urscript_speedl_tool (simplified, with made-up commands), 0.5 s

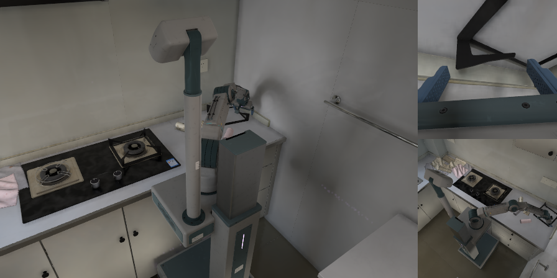R 260 938 1739, 17 82 55, -92 -7 39, 110. Base. Camera 996, 1 56 83, 100 -2 0

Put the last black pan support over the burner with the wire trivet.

speedl(in_tool([0.020, -0.003, 0.032, 0.00, 0.00, 0.00]), a=5)
rq_move(0)
set_base([0.000, 0.000, 0.000])
